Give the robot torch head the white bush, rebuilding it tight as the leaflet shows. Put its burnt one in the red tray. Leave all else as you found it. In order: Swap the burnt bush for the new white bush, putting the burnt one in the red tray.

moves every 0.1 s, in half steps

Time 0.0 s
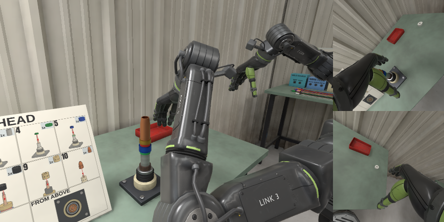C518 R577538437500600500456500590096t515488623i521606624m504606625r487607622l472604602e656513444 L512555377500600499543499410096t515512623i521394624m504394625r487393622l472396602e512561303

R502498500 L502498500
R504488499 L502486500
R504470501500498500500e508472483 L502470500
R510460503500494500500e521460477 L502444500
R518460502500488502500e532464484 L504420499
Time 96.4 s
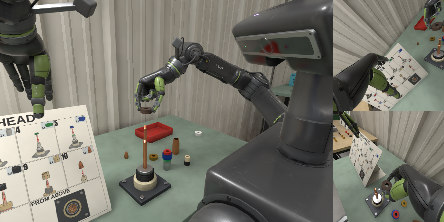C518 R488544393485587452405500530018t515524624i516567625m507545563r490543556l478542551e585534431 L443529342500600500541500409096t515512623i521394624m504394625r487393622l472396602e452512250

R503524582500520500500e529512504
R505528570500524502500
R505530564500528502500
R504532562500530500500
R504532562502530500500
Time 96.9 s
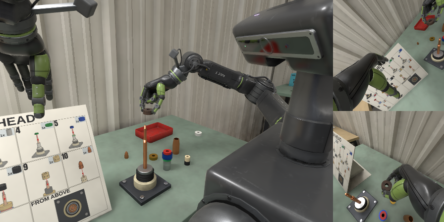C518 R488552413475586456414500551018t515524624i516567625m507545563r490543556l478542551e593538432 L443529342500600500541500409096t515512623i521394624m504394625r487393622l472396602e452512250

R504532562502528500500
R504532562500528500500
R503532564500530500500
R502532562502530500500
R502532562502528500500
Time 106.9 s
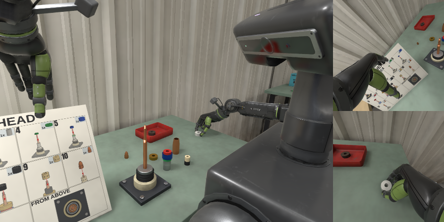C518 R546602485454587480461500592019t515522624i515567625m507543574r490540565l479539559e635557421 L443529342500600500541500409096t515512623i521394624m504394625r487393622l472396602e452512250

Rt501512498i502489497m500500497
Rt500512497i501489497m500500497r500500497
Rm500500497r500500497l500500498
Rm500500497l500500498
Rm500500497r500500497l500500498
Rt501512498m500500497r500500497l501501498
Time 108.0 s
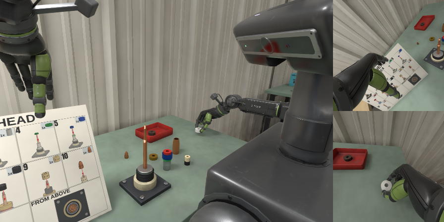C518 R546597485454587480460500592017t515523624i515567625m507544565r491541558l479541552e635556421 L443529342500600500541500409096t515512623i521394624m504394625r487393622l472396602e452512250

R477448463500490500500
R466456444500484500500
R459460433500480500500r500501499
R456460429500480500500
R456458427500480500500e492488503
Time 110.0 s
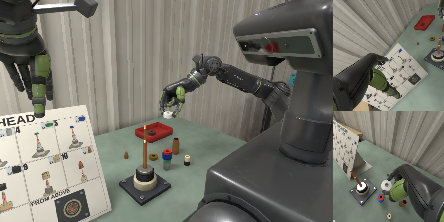C518 R505554412478587455410500544018t515523624i515567625m507545563r490542556l478542551e607540431 L443529342500600500541500409096t515512623i521394624m504394625r487393622l472396602e452512250

R456462425498480500500e438464502
R456464425498482502500
R460474429500488502500
R463484432500492500500
R465492438
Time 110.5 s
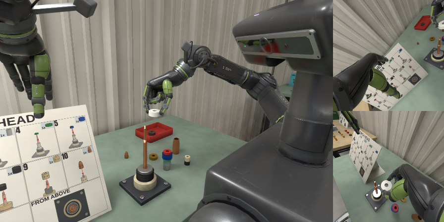C518 R494546392485587452405500530018t515523624i515567625m507545563r490542556l478542551e591532431 L443529342500600500541500409096t515512623i521394624m504394625r487393622l472396602e452512250

R471496445
R481506460
R489514475
R497512490
R502504498
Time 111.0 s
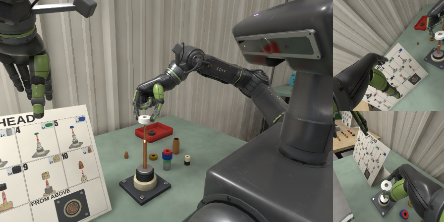C518 R488547381486587452404501529018t515523624i515567625m507545563r490542556l478542551e584530430 L443529342500600500541500409096t515512623i521394624m504394625r487393622l472396602e452512250

R502500500500500502500
hold
hold
Rt500512498r500501499
hold
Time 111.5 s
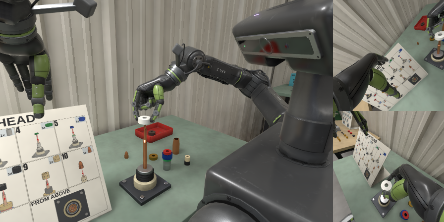C518 R488548381485587452404500529018t515523624i515567625m507545563r490543556l478542551e584530430 L443529342500600500541500409096t515512623i521394624m504394625r487393622l472396602e452512250

R504498501
R506498503
hold
hold
hold
R500498498500500498500
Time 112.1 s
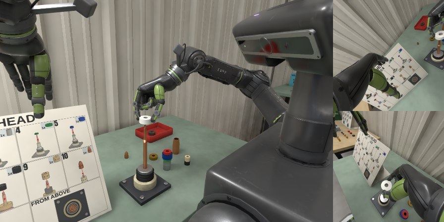C518 R488548381485587452404500529018t515523624i515567625m507545563r490543556l478542551e584531430 L443529342500600500541500409096t515512623i521394624m504394625r487393622l472396602e452512250

R500500498499500496500
R500502498
R502506500
R502508500
R502508502
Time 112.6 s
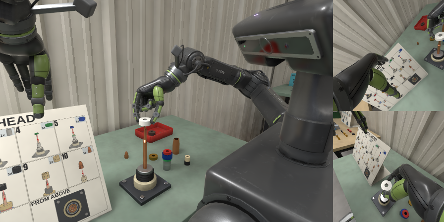C518 R488549381487587452404502529018t515523624i515567625m507545563r490543556l478542551e584531430 L443529342500600500541500409096t515512623i521394624m504394625r487393622l472396602e452512250

R502508500
R502510500
R502510500e504498499
R502510500
R502508500
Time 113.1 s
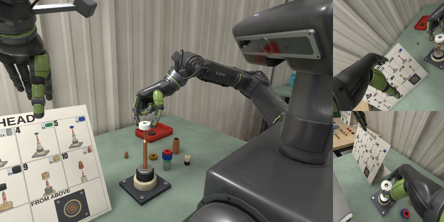C518 R488552381487587452404502529018t515523624i515567625m507545563r490543556l478542551e584531430 L443529342500600500541500409096t515512623i521394624m504394625r487393622l472396602e452512250

R502508500
R502510500
R502510500
R502510500
R502508500
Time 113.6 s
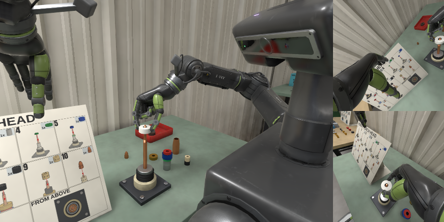C518 R488555381487587452404502529018t515523624i515567625m507545563r490543556l478542551e584533431 L443529342500600500541500409096t515512623i521394624m504394625r487393622l472396602e452512250

R502508500
R502510500
R502510500
R504508499
R504508501
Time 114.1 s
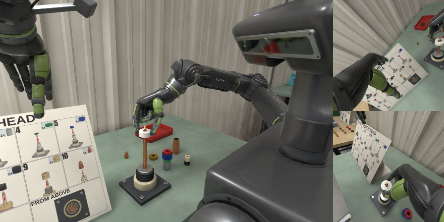C518 R488558381487587452404502529018t515523624i515567625m507545563r490543556l478542551e585534431 L443529342500600500541500409096t515512623i521394624m504394625r487393622l472396602e452512250

R502510502
R502510500
R502508500
R502508500
R502508500
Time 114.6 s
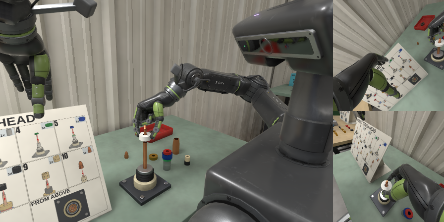C518 R488561381487587452404502529018t515523624i515567625m507545563r490543556l478542551e585535432 L443529342500600500541500409096t515512623i521394624m504394625r487393622l472396602e452512250

R502510500
R502510500
R502508500
hold
hold
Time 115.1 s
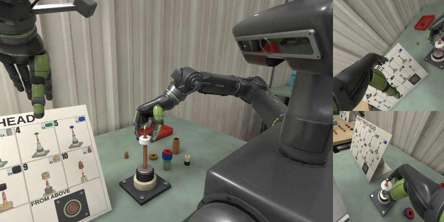C518 R488563381487587452404502529018t515523624i515567625m507545563r490543556l478542551e585537432 L443529342500600500541500409096t515512623i521394624m504394625r487393622l472396602e452512250

hold
R502514500
R502530500
R502542500
R500546500500500500500e498514502
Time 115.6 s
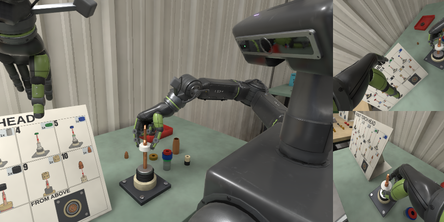C518 R488569381487587452404502529018t515523624i515567625m507545563r490543556l478542551e585539433 L443529342500600500541500409096t515512623i521394624m504394625r487393622l472396602e452512250

R500550500
R502550500
R502550500
R502546500
R502536500
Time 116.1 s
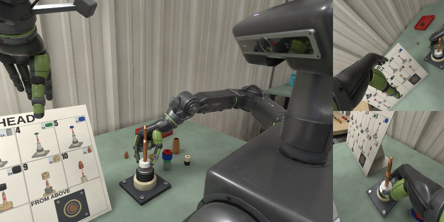C518 R488584381487587452404502529018t515523625i515567625m507545563r490543556l478542551e585545434 L443529342500600500541500409096t515512623i521394624m504394625r487393622l472396602e452512250

R502522500t500512497i502490498
R502508500
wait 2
Rt500509498i501492498
R500498500t500503500i500497500
Rt500499500i500501500
R503498504t500497500i500503500
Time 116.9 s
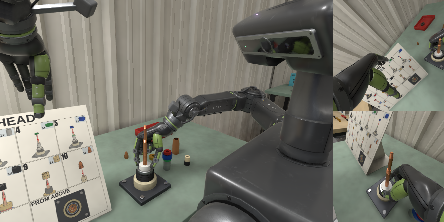C518 R488585381487587452404502529019t514522624i515568626m507545563r490543556l478542551e585546434 L443529342500600500541500409096t515512623i521394624m504394625r487393622l472396602e452512250

R508496517t500495500i500505500
R513494535t500483500i500519500m500499505r500498504l500499504
R519490550t500485500i500518500m500500506r500499503l500499503
R524486559m500500506r500498507l501498506
R532472560m499500506r500499504l500499503
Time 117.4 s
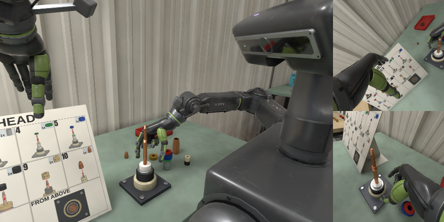C518 R491584391487587452404502529044t514506624i515587626m507544569r490541559l478540554e593548434 L443529342500600500541500409096t515512623i521394624m504394625r487393622l472396602e452512250

R538460556m499499505e554490495
R543460549500506500500r500500502l500500502
R546472540500512500500m500500502r500500502
R545486532500518502500
R538498529502518502500r500500502l500500502
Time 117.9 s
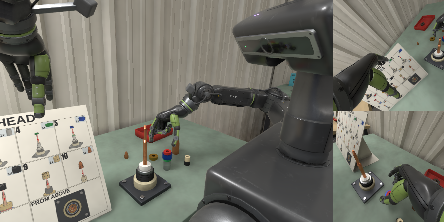C518 R502576404482586453407501537046t515505624i515588625m506543574r490541564l478540558e608547432 L443529342500600500541500409096t515512623i521394624m504394625r487393622l472396602e452512250

R527514521502512502500r500500502
R513524510500506500500
R504518501l501500501
R500504500500502500500
hold
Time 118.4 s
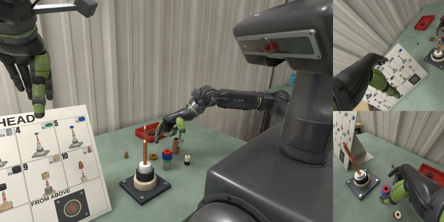C518 R505580407479587455410500543046t515505624i515588625m506544574r490541566l479539560e613549431 L443529342500600500541500409096t515512623i521394624m504394625r487393622l472396602e452512250

R502498500
hold
Rt500499500i501503500m500500504
Rt500493501i503509501m499504523
Rt500487500i506512500m499527543
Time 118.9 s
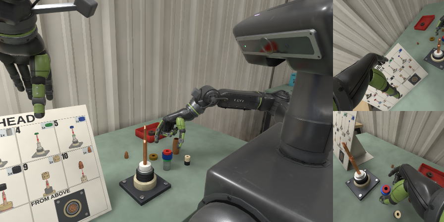C518 R505580407478587455410500543049t514503625i516592626m506543581r490541566l479539560e613549431 L443529342500600500541500409096t515512623i521394624m504394625r487393622l472396602e452512250

Rt501485499i507514499m500552545
Rm501556528
Rm501537508
Rm501518500
Rt500499500
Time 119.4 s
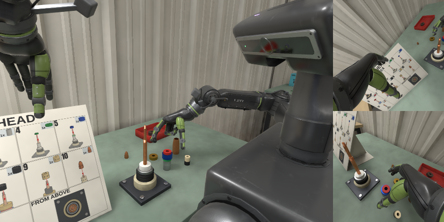C518 R505580407478587455410500543096t515489623i523605624m506603625r490541566l479539560e613549431 L443529342500600500541500409096t515512623i521394624m504394625r487393622l472396602e452512250

hold
hold
R502516500t500508501i500488501m500492500
R504534499t500513501i500484501m500488500
R504546499t500514501i500486501m500489500
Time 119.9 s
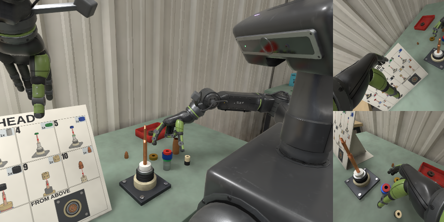C518 R506584407479587455410500543089t515493624i523595625m506599626r490541566l479539560e614550431 L443529342500600500541500409096t515512623i521394624m504394625r487393622l472396602e452512250

R502550498i501488500m500488500
R502552498i501495500m500488500
R502550500t500502499i500496500m500488500e502512500
R502542500t499501498i500496500m500495500e500508500
R500532500t500508499m500497500e498504500
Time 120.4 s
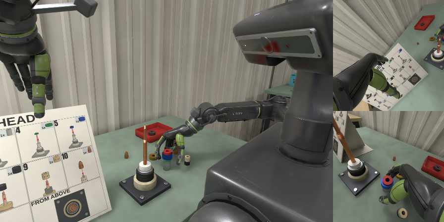C518 R506597407478587455410500543064t515504625i524584626m506583626r490541566l479539560e614554431 L443529342500600500541500409096t515512623i521394624m504394625r487393622l472396602e452512250

R500518500t500502500i500498500m500498500l500500499e498504500
Rt500502500i500499500e498502500
Rt500501500i500499500
Rt500507500i500497500m500497499r500500499
Rt500505500i500495500m500495500r500499500l500500501
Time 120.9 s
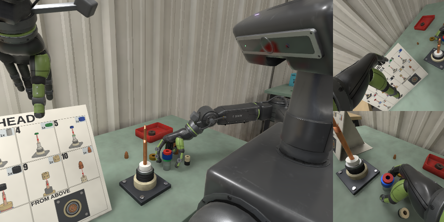C518 R506599407478587455410500543056t515510625i524581625m506580625r490541566l479539559e614555431 L443529342500600500541500409096t515512623i521394624m504394625r487393622l472396602e452512250

Rt500505500i500495500m500495500
Rt500504500i500495500m500495500r500500501
Rt500504500i500495500m500495500
Rt500504500i500495500m500495500
Rt500504500i500495500m500495500
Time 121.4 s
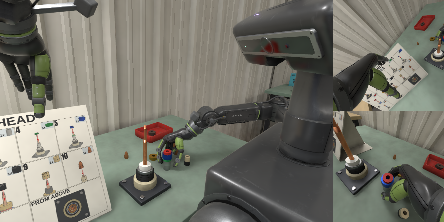C518 R506599407478587455410500543041t515517625i524573626m506572625r490540566l479539560e614555431 L443529342500600500541500409096t515512623i521394624m504394625r487393622l472396602e452512250

Rt500505500i500494500m500495500
Rt500505500i500494500m500495500
Rt500505500i500494500m500495500
Rt500505500i500494500m500495500
Rt500505500i500499500m500495500
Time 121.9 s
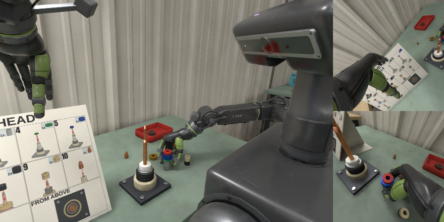C518 R506599407478587455410500543026t515523625i524564626m506565625r490540566l479539560e614555431 L443529342500600500541500409096t515512623i521394624m504394625r487393622l472396602e452512250

Rt500506500m500495500
Rt500506500m500499500
Rt500506498i499495499m500497498r500500499l500500499
Rt500512496i499491498m500494497r500500497l500500497
Rt501517495i499489497m500490496
Rt501514496i499493498m500492497r500500497l501500497
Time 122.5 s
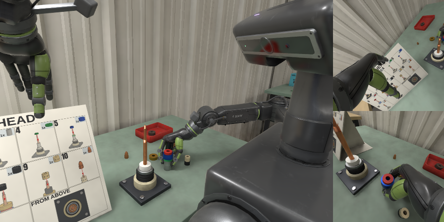C518 R506599407478587455410500543020t515527624i524561625m507562625r490540564l479539557e614555431 L443529342500600500541500409096t515512623i521394624m504394625r487393622l472396602e452512250

Rt501512497i499495498m499494497r500500497l501501498
Rm499494498l501501498
Ri499495499r500500497l500500498
Rr500500497l500500498
R502496500
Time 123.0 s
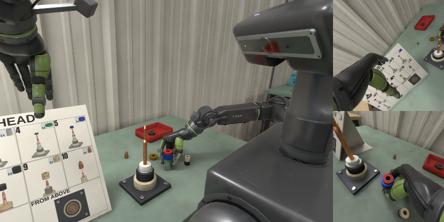C518 R506599407478587455410500543020t515527624i524562626m506563625r491540560l479540554e614555431 L443529342500600500541500409096t515512623i521394624m504394625r487393622l472396602e452512250

R502484500r500501497l500501498
R500468498
R498448498500498500500i499494498m500493497l500501498
R497432496r499501499
R493422491500496500500t501514496m500492496r499501499
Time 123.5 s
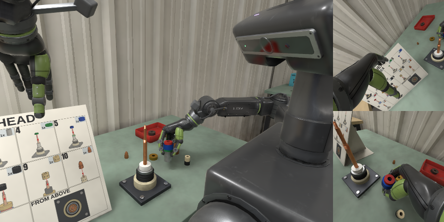C518 R505587406479587455409500542019t515528624i524560625m506563625r490541557l478541552e614552431 L443529342500600500541500409096t515512623i521394624m504394625r487393622l472396602e452512250

R490422483500494500500t501515496i499495498m500491496
R487422480500494500500t502516495i499494498r500501499l500500499
R487422481500494500500
R485422482500494500500r500501499e472464502
R485422480500492500500e472464502
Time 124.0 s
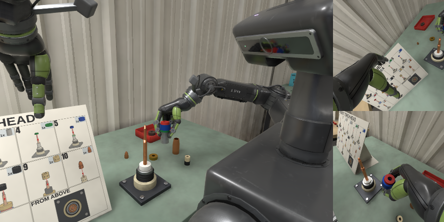C518 R502569402481587454407500537019t516528624i524560625m506563625r490542556l478541551e607544432 L443529342500600500541500409096t515512623i521394624m504394625r487393622l472396602e452512250

R487422480500492500500e472464500
R487422481500494500500
R487422481500494500500
R487424480498494500500
R482434472498494500500
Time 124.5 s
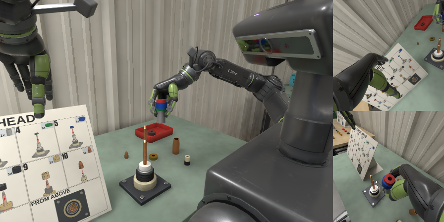C518 R498547395485586452405500531018t516528624i524560625m506563625r490543556l478541551e599535431 L443529342500600500541500409096t515512623i521394624m504394625r487393622l472396602e452512250

R477448465500496502500
R472466457
R469482452500498500500e460470491
R469494452
R474498459t500515496
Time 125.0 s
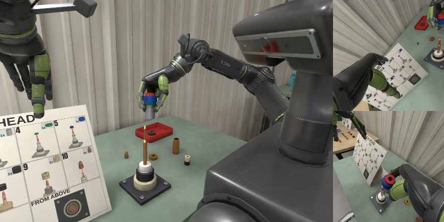C518 R490542383486587452404500529018t516528624i524560625m506563625r490543556l478541551e588527429 L443529342500600500541500409096t515512623i521394624m504394625r487393622l472396602e452512250

R484508472
R492514487
R499510496
hold
hold
R502496500
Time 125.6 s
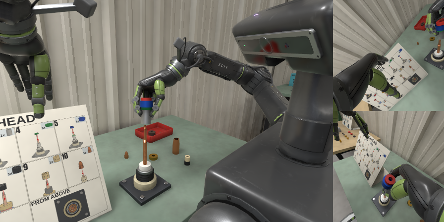C518 R489544381486587452404500529018t516528624i524559625m506563625r490543556l478541551e585527429 L443529342500600500541500409096t515512623i521394624m504394625r487393622l472396602e452512250

R502496500502500502500
R500496500508500503500
R500496500515500504500
R500494498519500504500
R500494498521500503500
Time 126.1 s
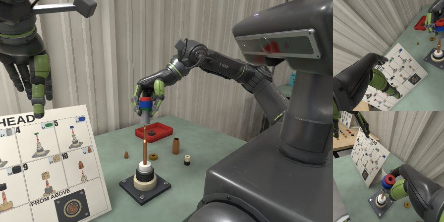C518 R488544381484590458404496529018t516528624i524559625m506563625r490543556l478541551e585525428 L443529342500600500541500409096t515512623i521394624m504394625r487393622l472396602e452512250

R500494498521500503500
R502496498519500504500
R502502500512500502500
R502508500
R502508502
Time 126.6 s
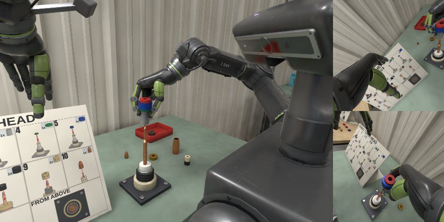C518 R488545381482594472404490528018t516528624i524559625m506563625r490543556l478541551e584522427 L443529342500600500541500409096t515512623i521394624m504394625r487393622l472396602e452512250

R502508502
R502508500
R502512500
R502496500i499496499m499490496
hold
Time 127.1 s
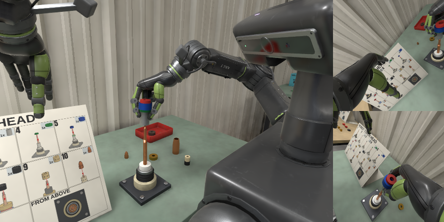C518 R488546381482594472405490528018t516529624i524559625m506563625r490543556l478541551e584523427 L443529342500600500541500409096t515512623i521394624m504394625r487393622l472396602e452512250

hold
hold
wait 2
R502492500
R502490500
R502490500
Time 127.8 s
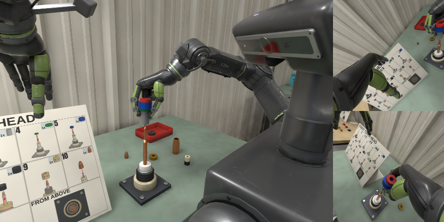C518 R487545381482594472404490528018t516529624i523560625m506563625r490543556l478541551e584522427 L443529342500600500541500409096t515512623i521394624m504394625r487393622l472396602e452512250

Rt499514496
hold
hold
R504498499502500500500
R504498499508500499500
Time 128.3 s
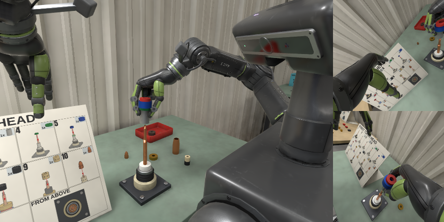C518 R488544381482594473404490528018t515529624i523559625m506563625r490543556l478541551e584522427 L443529342500600500541500409096t515512623i521394624m504394625r487393622l472396602e452512250

R504496499512500498500
R502496500512500500500
R502498500510500501500
R504504499
R504508499
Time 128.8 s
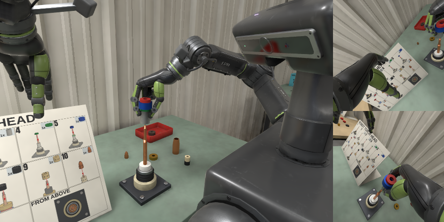C518 R488545381482597481404488527018t515529624i523559625m506563625r490543556l478541551e583520426 L443529342500600500541500409096t515512623i521394624m504394625r487393622l472396602e452512250

R502510500
R502508500
R502512500
R502496500
hold
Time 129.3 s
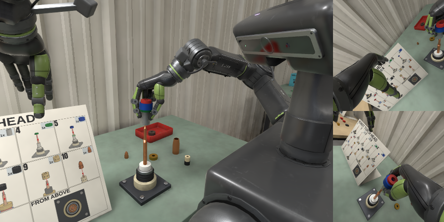C518 R488546382482597481404488527017t515529624i523559625m506563625r490543556l478541551e583521426 L443529342500600500541500409096t515512623i521394624m504394625r487393622l472396602e452512250

hold
R502498500
hold
hold
R502492500t498514496m500489495
R502488500
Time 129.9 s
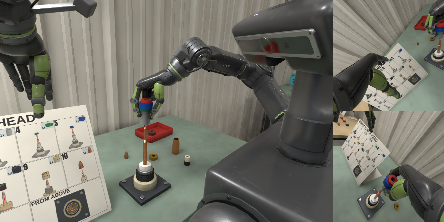C518 R488546381482597481404488527018t515529624i523559625m506563625r490543556l478541551e583520426 L443529342500600500541500409096t515512623i521394624m504394625r487393622l472396602e452512250

hold
hold
hold
R502496500504500497500
R499496496511500494500
